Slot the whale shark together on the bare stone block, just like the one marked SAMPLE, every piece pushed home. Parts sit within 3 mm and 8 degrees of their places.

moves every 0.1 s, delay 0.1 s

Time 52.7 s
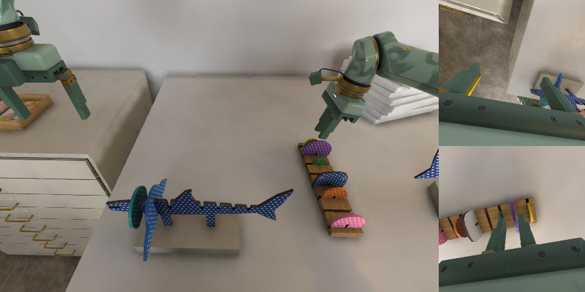C543 R573594359482598499502501600022e605535291 L420560333500600499600500500110e382518272 E500543

R514509499
R505503499
hold
hold
R499507500500501500496
R500514500500501500494
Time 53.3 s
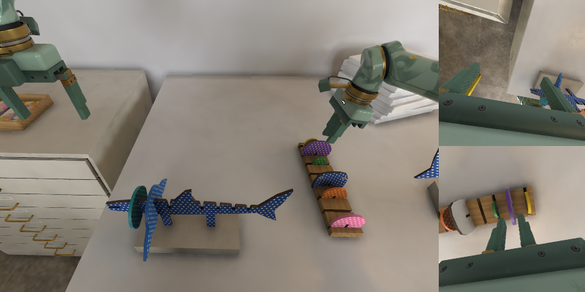C543 R578597359483599500501500600022e606537290 L420560333500600499600500500110e382518272 E500543

R500516500500501500500
R500513500
R499508499
R499504499
hold
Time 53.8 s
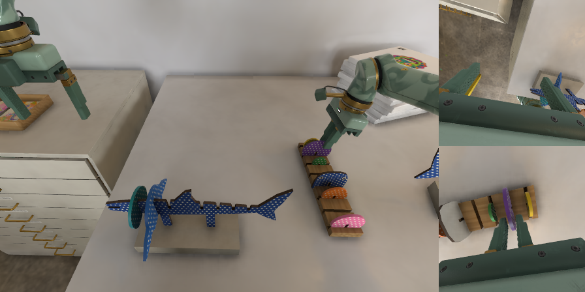C543 R578604359483599500502501600016e606540290 L420560333500600499600500500110e382518272 E500543

hold
R500499500501500500484
hold
hold
hold
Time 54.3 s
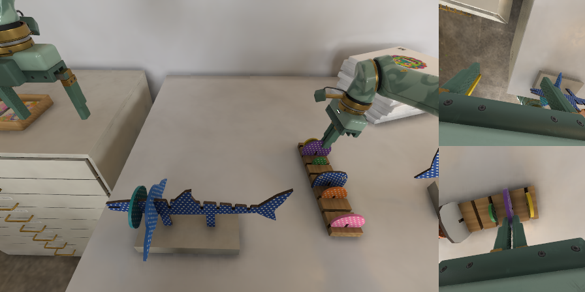C543 R578604359483599501502500600005e606541290 L420560333500600499600500500110e382518272 E500543

hold
hold
R500496499
R497484498500501500500
R492473495500504500500
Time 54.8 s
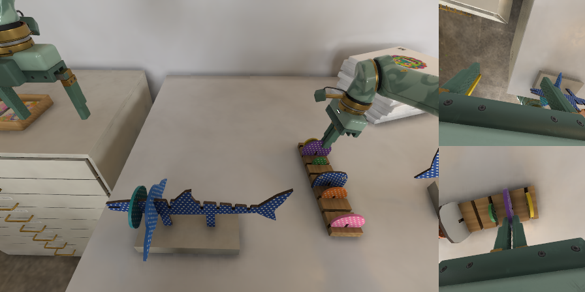C543 R578604359483599501502500600005e606540290 L420560333500600499600500500110e382518272 E500543

R478472488500510500500
R464478482500516501500
R456483478499519501500
R455485477499520500500
R454485477500520500500
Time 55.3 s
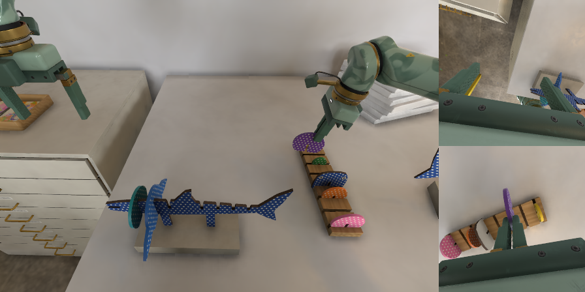C543 R565592353483599504523499597005e609535287 L420560333500600499600500500110e382518272 E500543

R454485477500520501500
R454484477500520501500
R453484476499520501500
R454485476499520500500
R454485477500520500500e478497513
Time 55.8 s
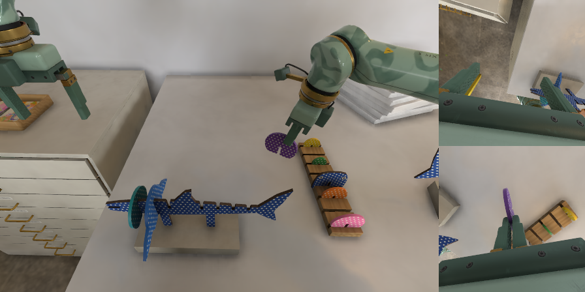C543 R541585341486598510556500583005e605533290 L420560333500600499600500500110e382518272 E500543

R455485477500520500500
R454485476500520501500
R454485476500520501500
R454484476500520500500
R454484476499520500500
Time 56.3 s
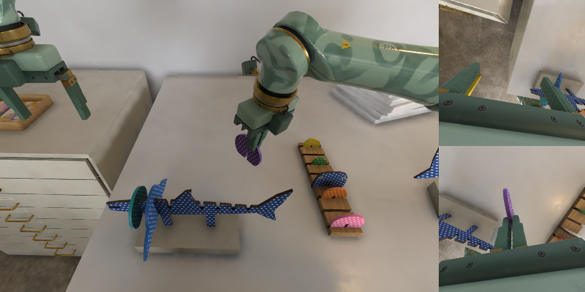C543 R517577329490598515582499558005e591530297 L420560333500600499600500500110e382518272 E500543

R455485476499520500500
R455485476500520500500
R455485476500520501500
R456485476500520501500
R458487475500519500500
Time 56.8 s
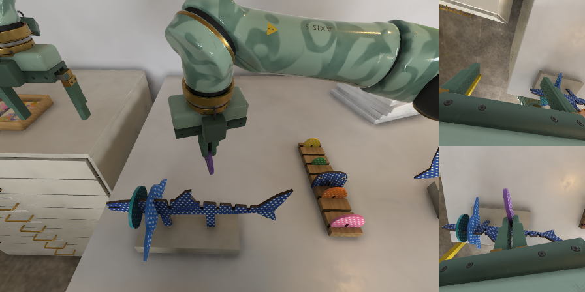C543 R494569316496599517597499525005e567524302 L420560333500600499600500500110e382518272 E500543

R463495470500517500500
R471504466500513500500e465505497
R483511468500507501500e478511499
R493514474e491513501
R499510484
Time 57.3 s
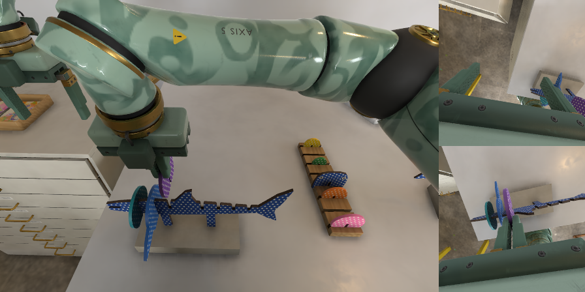C543 R477568302501598518600499498005e548523301 L420560333500600499600500500110e383518272 E500543

hold
hold
hold
R501503500
R502507500499501500500
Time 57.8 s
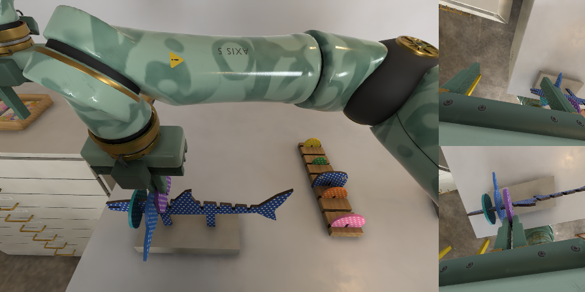C543 R477571297500599517600500499005e547525301 L420559333500600499600500500110e382518272 E500543

R501509500
R500509500
R500510499
R501512499
R501513500
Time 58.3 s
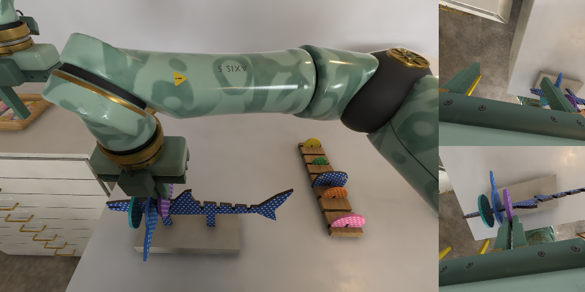C543 R477576297501599516600500498005e547528301 L420560333500600499600500500110e382518272 E500543

R500513500
R500513499
R500513499
R501513500
R501513500
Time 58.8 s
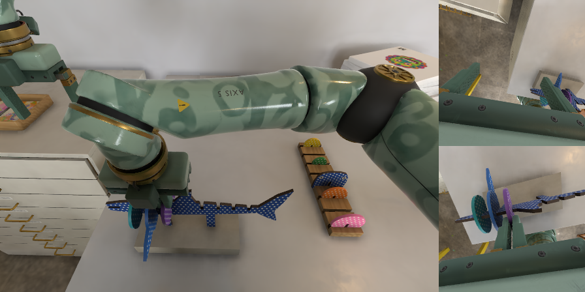C543 R477584298501599516600500498005e548534302 L420559333500600499600500500110e382518272 E500543

R500510499
R500507499
hold
hold
R501502500
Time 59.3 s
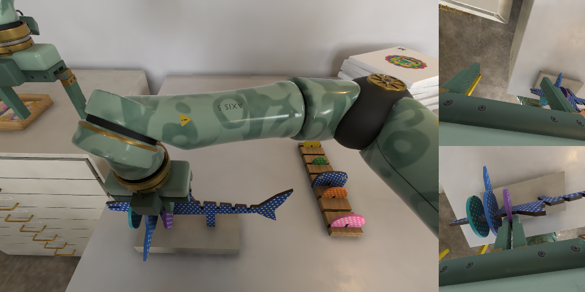C543 R477587298500599517600500498005e548536302 L420559333500600500600500500110e382518272 E500543

hold
hold
R500501499500500500510
R500500499500500500511
hold
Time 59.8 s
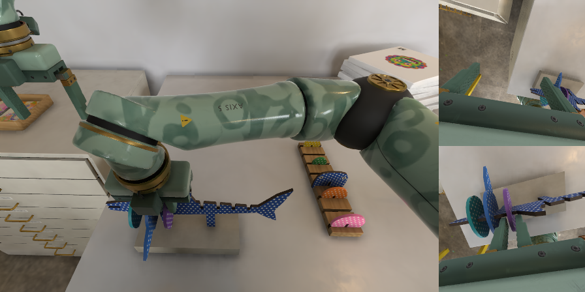C543 R477587298500599517600500498016e548536302 L420560333500600499600500500110e382518272 E500543

R501496499
R502483500
R506469500500498500500
R519466501500488500500
R534474502500477500503
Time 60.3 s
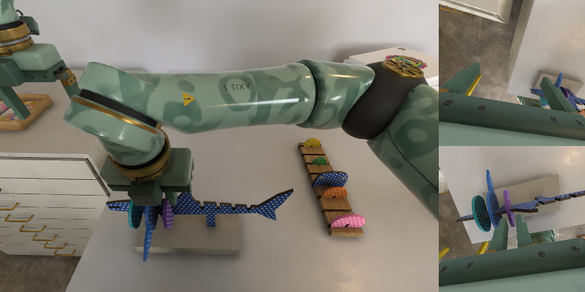C543 R479579298500599517600500500016e549531302 L420560332500600499600500500110e382518272 E500543

R547484504500469500500e554492501
R554492505500465500500e563499497
R557495505500463500500e568500491
R557496504500463499500e570500485
R557496503500463499500e566501479
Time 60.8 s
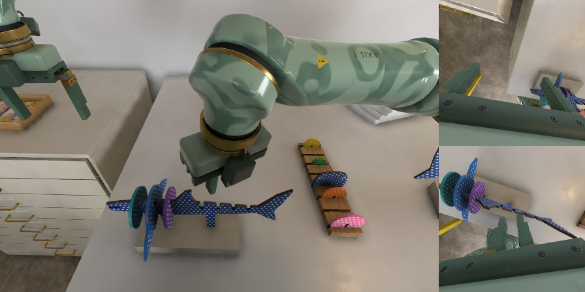C543 R504573300490598514583501555019e577528301 L420560333500600499600500500110e382518272 E500543

R558496503500463499503
R558497504500463500500
R558497504500463500500
R557500502500463499500
R556505502500465499500
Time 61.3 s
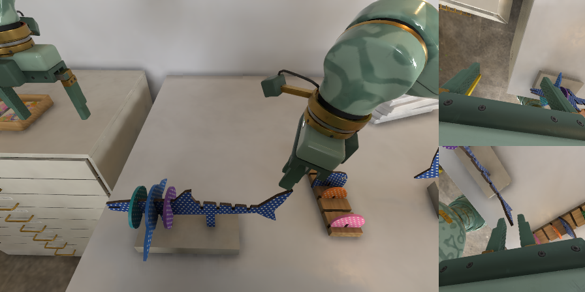C543 R533571302483598506532500595022e610528286 L420560333500600499600500500110e382518272 E500543

R554515501499475499500
R553523501499487499500
R550531500
R547536499
R544538499
